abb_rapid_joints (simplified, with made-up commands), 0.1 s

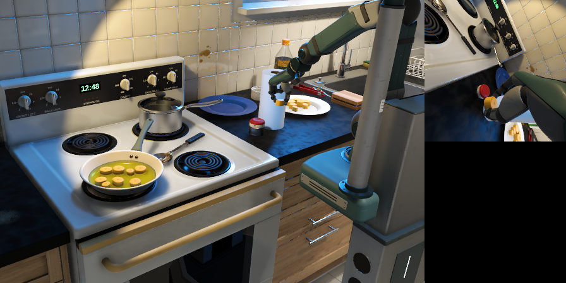R joints -1 -9 137 13 -26, 467 2 175, 9 -26 -96, 93 36 -1, 14, tips 15 28 124, 15 68 126, 7 45 64. Torso joints 657. Base. Camera -722 1067 725, 76 -49 -42, -53 -85 4
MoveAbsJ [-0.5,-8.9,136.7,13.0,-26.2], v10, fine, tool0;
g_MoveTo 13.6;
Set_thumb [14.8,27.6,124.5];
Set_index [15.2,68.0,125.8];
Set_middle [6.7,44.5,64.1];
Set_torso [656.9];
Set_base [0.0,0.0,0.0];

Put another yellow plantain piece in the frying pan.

MoveAbsJ [-9.0,-7.4,135.9,11.8,-25.4], v400, fine, tool0;
g_MoveTo 0.0;
Set_thumb [16.8,34.6,123.5];
Set_index [16.1,60.2,124.3];
Set_middle [6.7,44.5,64.0];
Set_base [-0.1,0.0,0.0];
